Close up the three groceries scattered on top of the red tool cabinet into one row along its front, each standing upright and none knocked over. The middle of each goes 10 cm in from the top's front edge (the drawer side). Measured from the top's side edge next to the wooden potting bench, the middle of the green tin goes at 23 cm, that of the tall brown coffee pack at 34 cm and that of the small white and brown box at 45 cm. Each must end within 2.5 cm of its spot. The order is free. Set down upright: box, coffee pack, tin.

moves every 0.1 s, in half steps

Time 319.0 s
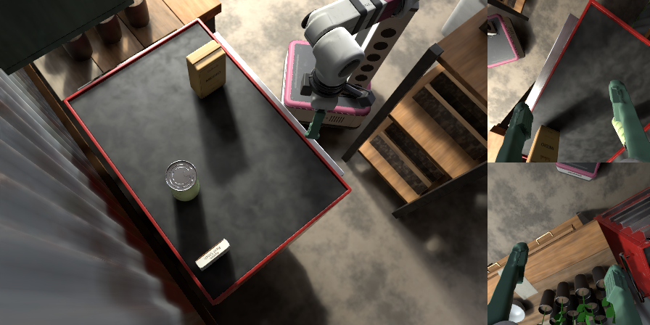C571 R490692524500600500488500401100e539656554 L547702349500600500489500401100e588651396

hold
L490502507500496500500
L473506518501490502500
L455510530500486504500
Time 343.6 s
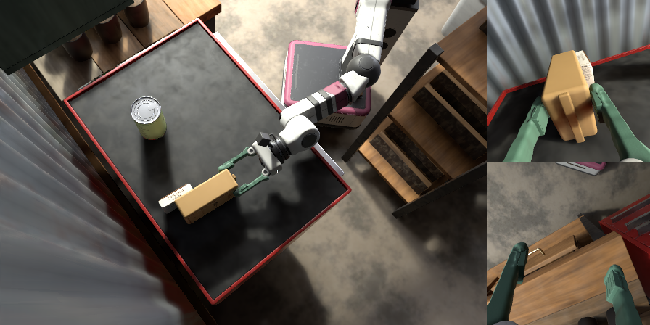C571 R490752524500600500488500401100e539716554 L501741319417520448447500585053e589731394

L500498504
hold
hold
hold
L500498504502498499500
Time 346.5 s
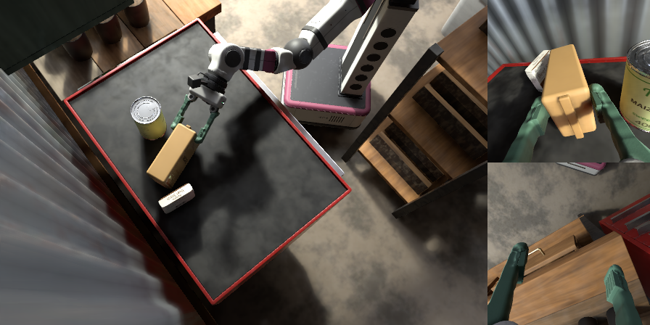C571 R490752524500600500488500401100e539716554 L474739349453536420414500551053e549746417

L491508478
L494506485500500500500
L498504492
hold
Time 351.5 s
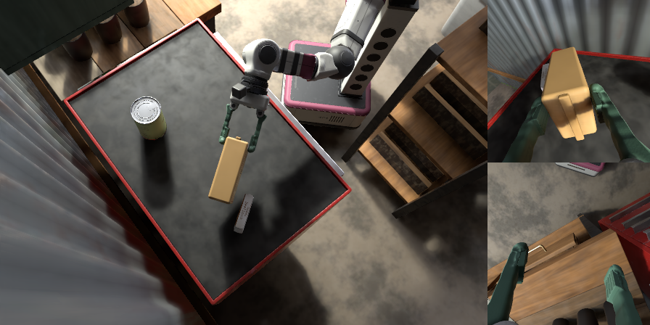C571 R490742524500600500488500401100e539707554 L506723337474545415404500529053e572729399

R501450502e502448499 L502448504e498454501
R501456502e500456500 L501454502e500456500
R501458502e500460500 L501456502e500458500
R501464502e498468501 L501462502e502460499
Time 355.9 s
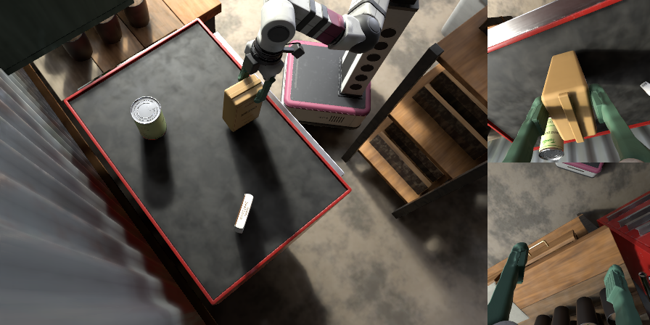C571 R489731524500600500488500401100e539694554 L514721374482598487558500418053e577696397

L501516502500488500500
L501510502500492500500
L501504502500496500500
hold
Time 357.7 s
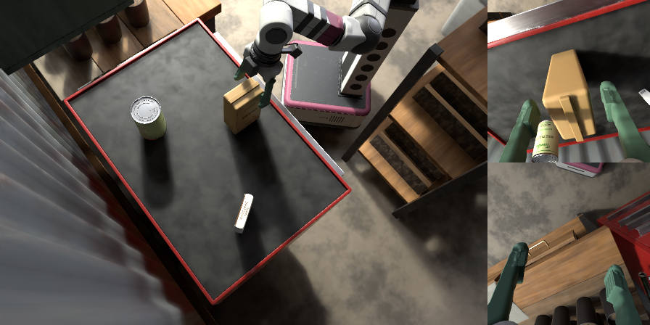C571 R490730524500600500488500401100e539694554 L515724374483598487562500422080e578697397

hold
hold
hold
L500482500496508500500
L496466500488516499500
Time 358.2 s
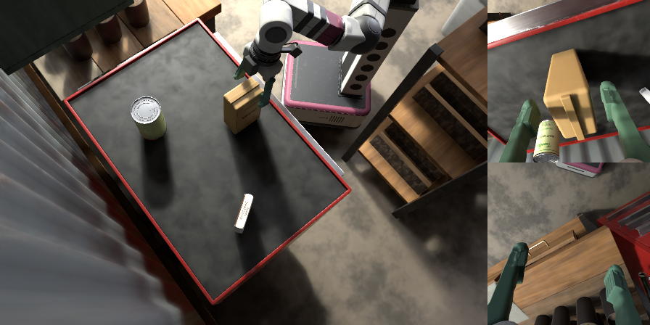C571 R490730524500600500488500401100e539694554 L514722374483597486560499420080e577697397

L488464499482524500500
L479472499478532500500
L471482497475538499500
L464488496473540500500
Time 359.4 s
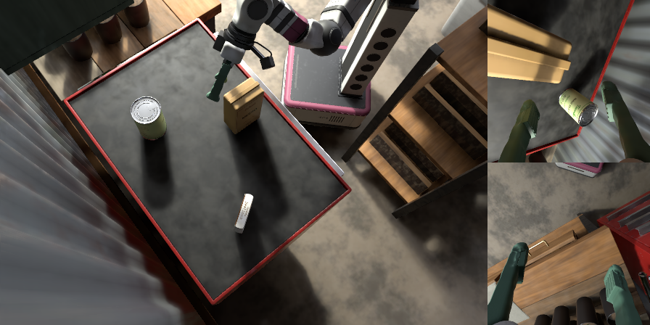C571 R490730524500600500488500401100e539694554 L492716370463580453479444420086e559713406

L460504492468536490500
L460504492466536491503
L460504492465536489500
L461504491466534486503
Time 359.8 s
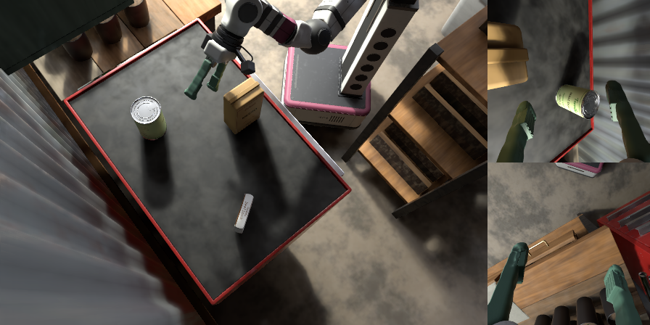C571 R490730524500600500488500401100e539694554 L483717368455571446454430446093e554717410

L461504491466534486500
L462504492465534484500
L464502492463532485500
L463502490463532485504
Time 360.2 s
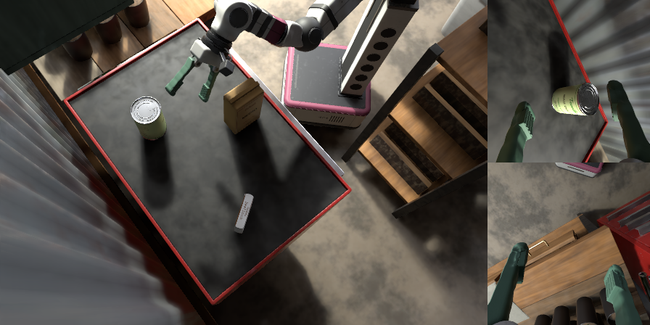C571 R490730524500600500488500401100e539694554 L475718366449562440435426480096e550721414

L463504490465532484500
L464504492465530484500
L465502493463530485500
L465502493462530484500
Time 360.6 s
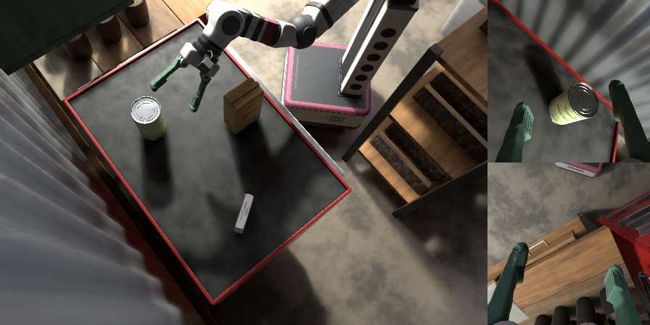C571 R490730524500600500488500401100e539694554 L466719364441552438426435516100e547723418

L467504492462530484500
L468504494463530485500
L467504497463530485500
L467502497460528484500
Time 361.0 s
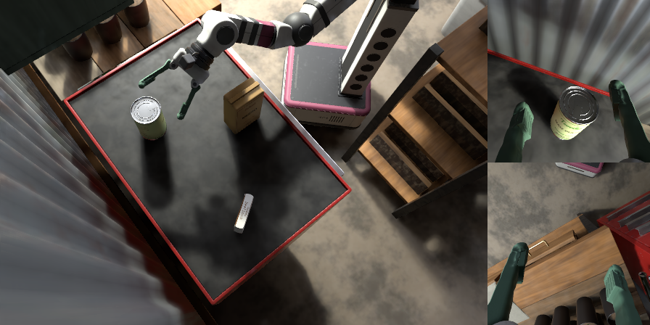C571 R490730524500600500488500401100e539694554 L459720363433542439426454550100e545724420

L470502498460528484500
L470506499461528486500
L472504499461526486500
L475504499464524487500
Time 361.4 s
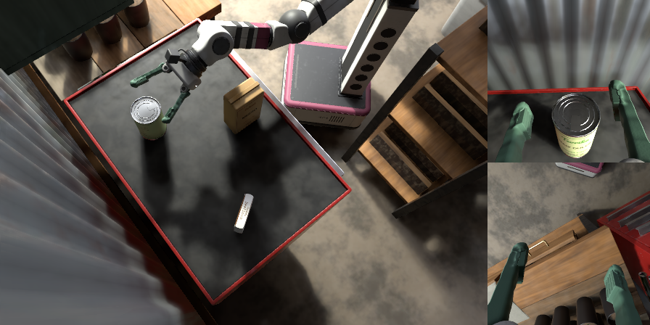C571 R490730524500600500488500401100e539694554 L452721362425533443435482574100e543723423

L480504501470520491500
L486504503476514492500
L493502504487508496500
hold
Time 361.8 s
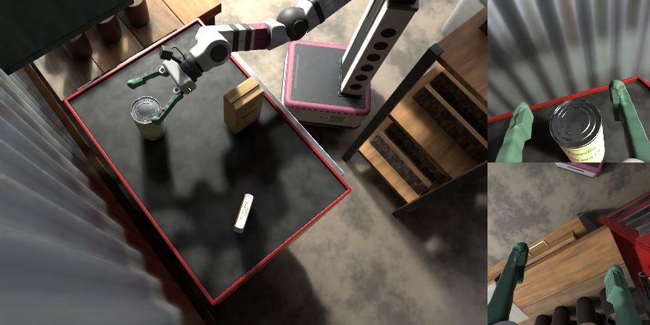C571 R490731524500600500488500401100e539694554 L448722363420528446444500583100e542723424

L502498499
hold
L500502500
L501522497
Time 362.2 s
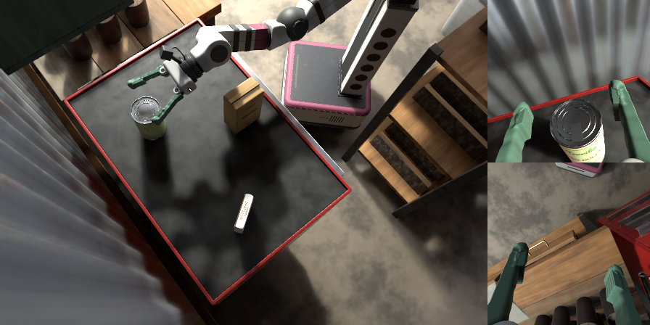C571 R490730524500600500488500401100e539694554 L448722362420527446444500583100e542723424

L502542495
L502552495
L499550498
L498540501
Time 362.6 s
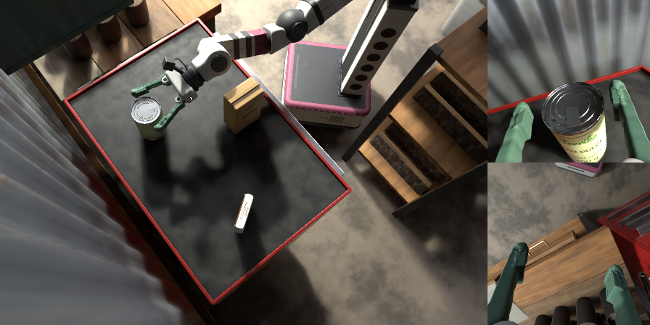C571 R490730524500600500488500401100e539694554 L448733361420528446444500583100e542726425

L501528502
L501514502
hold
hold
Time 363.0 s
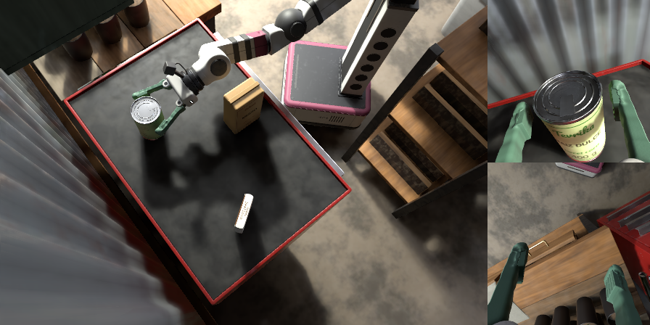C571 R490730524500600500488500401100e539694554 L448737362420527446444500583100e542727426

L500500500500500500460
L500500500500500500460
L500498500500500500460
L501498502500500500460
L501498502500500500460
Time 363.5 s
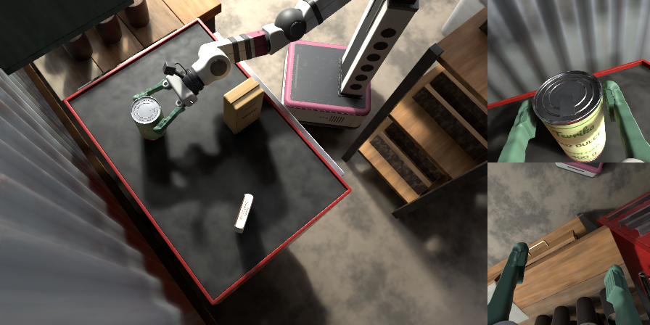C571 R490731524500600500488500401100e539694554 L448737362420527446444500583082e542727426

L502500499500500500460
L502500499500500500460
L502500499500500500490
L502500499500500500490
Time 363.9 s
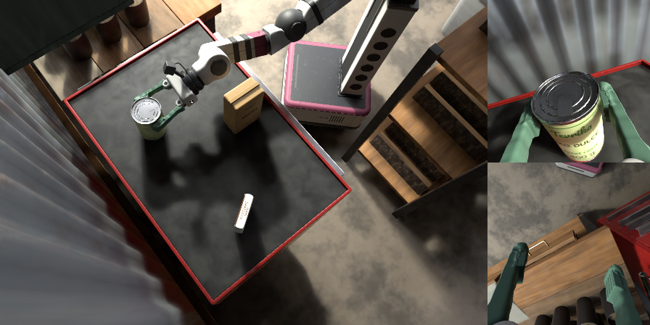C571 R490731524500600500488500401100e539694554 L448737362420527446444500583073e542728426

L502500499500500500490
hold
hold
hold
L500500500
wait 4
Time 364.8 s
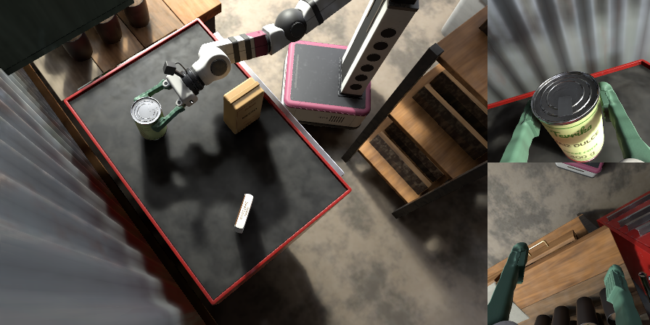C571 R490730524500600500489500401100e539694554 L448737362420527446444500583073e542727426

L505490502500498500500
L510480506500492500500
L519468515498486501500
R504498503 L530462527498480501500
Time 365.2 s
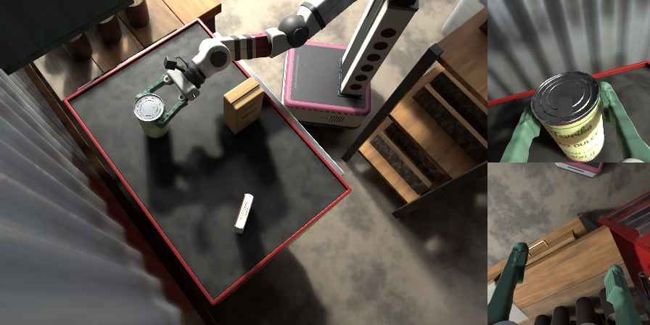C571 R489731524500600500489500401100e539694554 L451733363425529440437500578073e545731424

L546466537498472501500
L560474546498466501500
L571482551499464503500
L579490554499462503500
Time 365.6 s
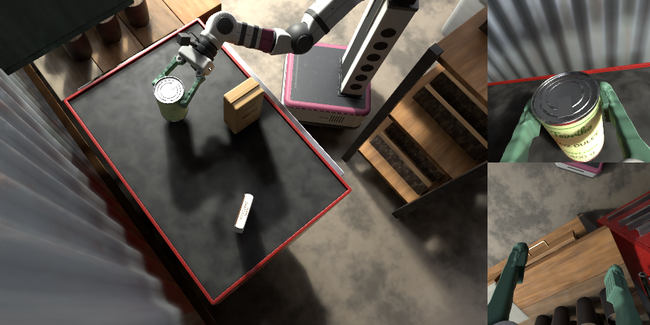C571 R490731524500600500488500401100e539694554 L465730374443528423420500560073e550740425

L583494552498464501500
L582496550498468501500
L575500545498472501500
L566504540498476501500
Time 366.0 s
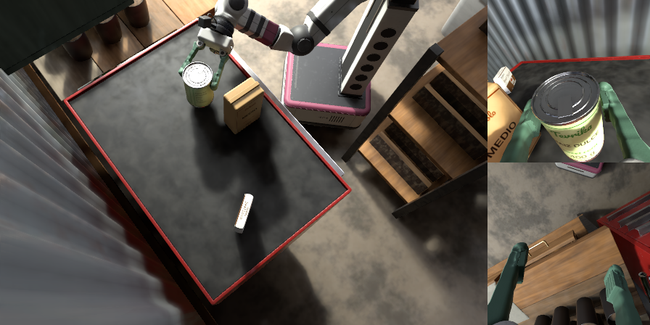C571 R490731524500600500488500401100e539694554 L482730384461528412408500540073e553748430

L558510533500480500500
L548514527501482502500
L538516521498486501500
L526518516498490501500
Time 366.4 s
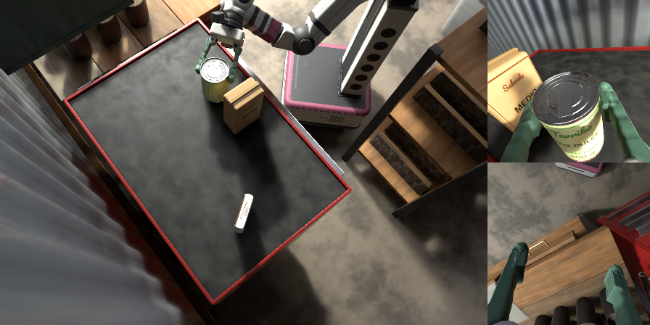C571 R490731524500600500488500401100e539694554 L492734390472527408404500529073e555754434

L516516510500494500500
L510512506
hold
hold
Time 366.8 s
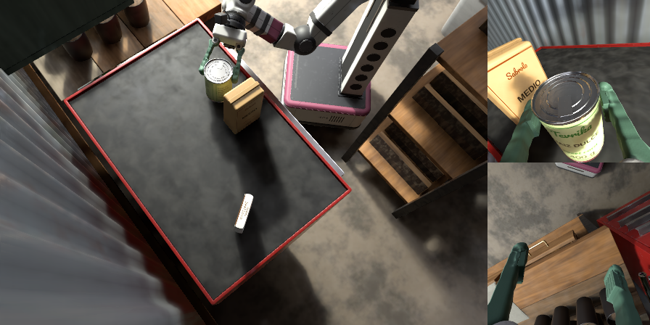C571 R490730524500600500488500401100e539694554 L493737391473527408404500528073e557756435

hold
hold
L500498500500500500500
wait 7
L501500502500500500527
hold
hold
hold
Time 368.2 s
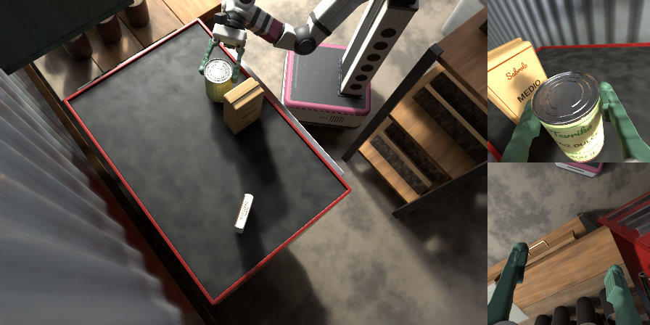C571 R490730524500600500488500401100e539694554 L493737391474527408404500527074e557756435

hold
hold
hold
hold
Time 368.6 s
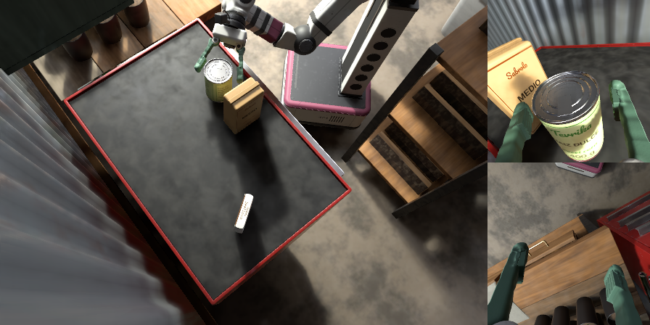C571 R490730524500600500488500401100e539694554 L493737391474527408404500527100e557756435

hold
hold
L505482509
L508464516499502498500
L506444512498504496500
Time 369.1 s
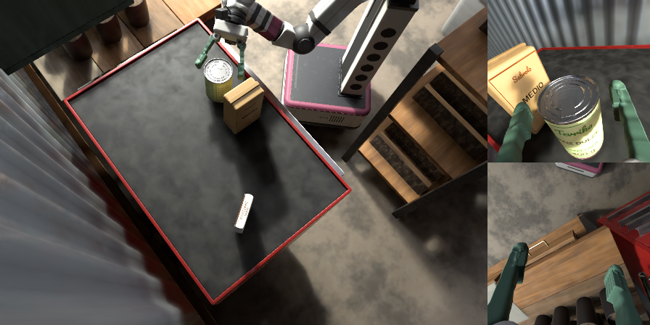C571 R490730524500600500488500401100e539694554 L494733392473527408404500528100e555755436

L500426500498504496500
L493416479497506495500
L489416456495508496496
L492432432496508497500
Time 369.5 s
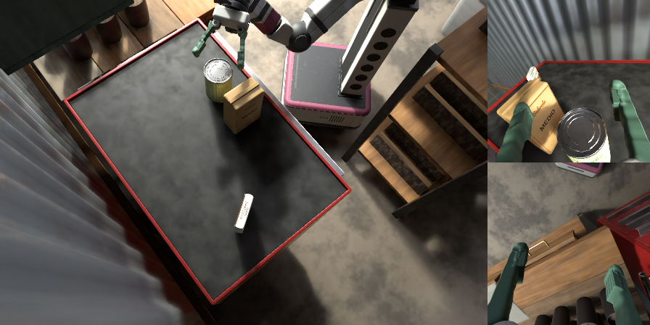C571 R490730524500600500488500401100e539694554 L493715388470526408406505533100e550744429

L501452414499506498490
L509472403501504497500
L512484401502504499485
L517492401503504501500
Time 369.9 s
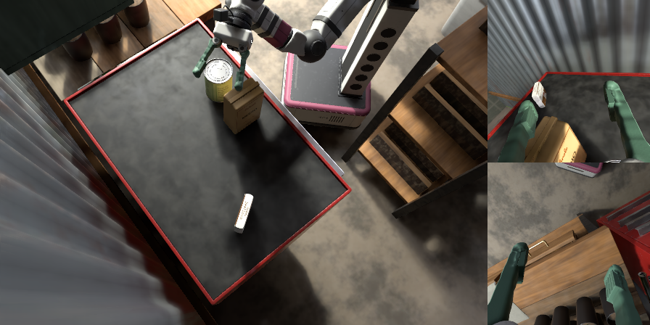C571 R490730524500600500489500401100e539694554 L494708367467527410407506536084e558732412

L521498401504504500494
L524502402506504499500
L527502400507504501492
L531504403507504501500
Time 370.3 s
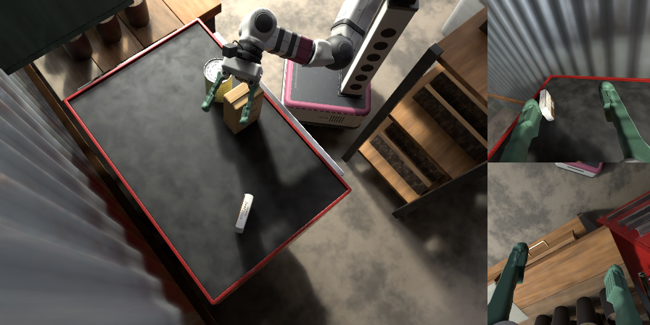C571 R490730524500600500488500401100e539694554 L499708345465531412408505538074e571720400

L535506406507504501496
L539510406508506503500
L543514408506506503500
L546526415503504505500
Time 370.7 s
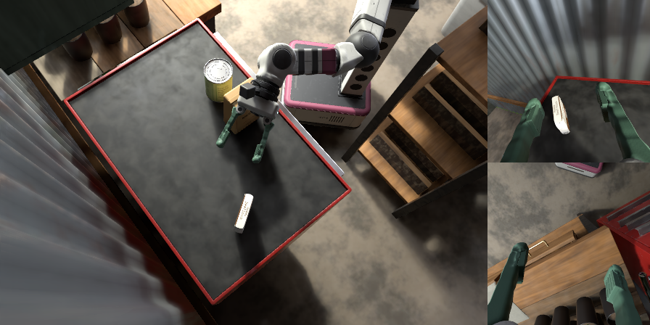C571 R490730524500600500488500401100e539694554 L507710324461535415409501542070e582709395

L544544423500504504500
L532564445496500505500
L521578467491496505500
L511576486488494504500
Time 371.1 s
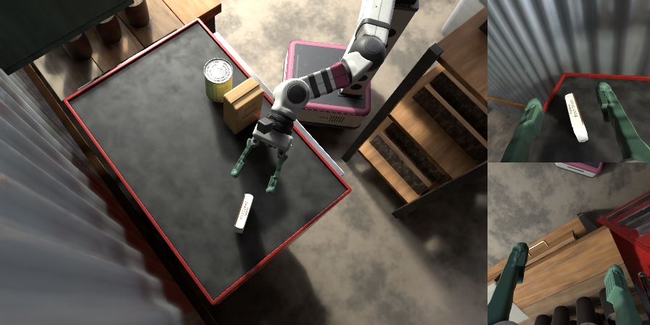C571 R490730524500600500488500401100e539694554 L515722312460532414409499542070e586714395

L503562501490494503500
L500534504
hold
hold
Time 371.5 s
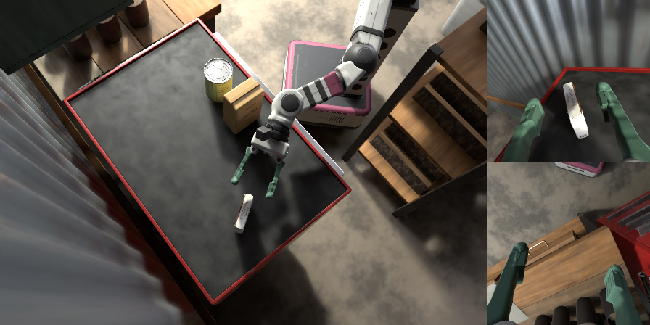C571 R490731524500600500488500401100e539694554 L515730312462527412408500540070e585722396

hold
hold
hold
hold
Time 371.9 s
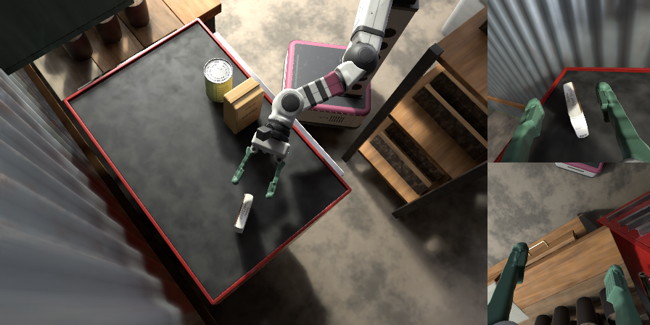C571 R490730524500600500488500401100e539694554 L515730312462527412408500540070e585722396

L502500499
hold
hold
hold
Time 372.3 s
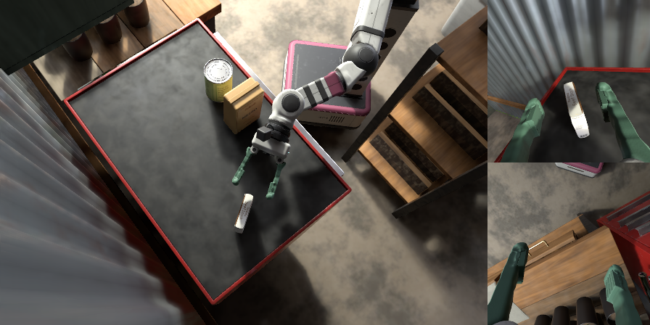C571 R490730524500600500488500401100e539694554 L515731312462527412408500540070e585722396

L498516496
L497534490500498500500
L495544487
L494546488
